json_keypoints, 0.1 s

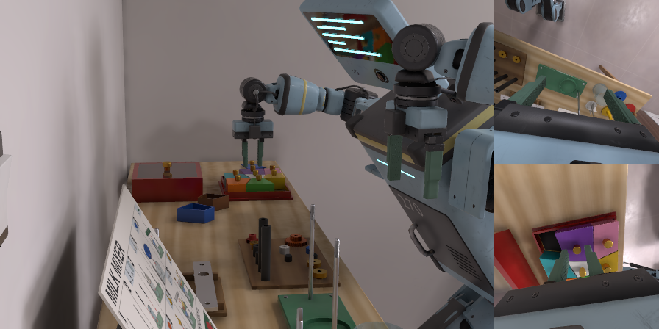R 312 -639 73, 0 0 -100, -99 13 0, 31. L 345 365 258, 0 0 -100, 0 100 0, 110. Base. Camera 902 1390 537, -27 -94 -22, -96 27 1
{"right": {"points": [312.5, -638.3, 193.3, 337.1, -642.0, 73.2, 287.0, -635.3, 73.4]}, "left": {"points": [345.1, 365.4, 378.3, 345.1, 430.4, 258.3, 345.2, 300.4, 258.3]}, "base": [0.0, 0.0, 0.000]}

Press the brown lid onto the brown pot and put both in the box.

{"right": {"points": [332.0, -618.2, 207.3, 356.3, -621.9, 87.2, 306.3, -615.2, 87.5]}, "left": {"points": [345.3, 365.5, 378.2, 345.3, 430.5, 258.2, 345.3, 300.5, 258.2]}, "base": [-0.1, 0.0, 0.000]}
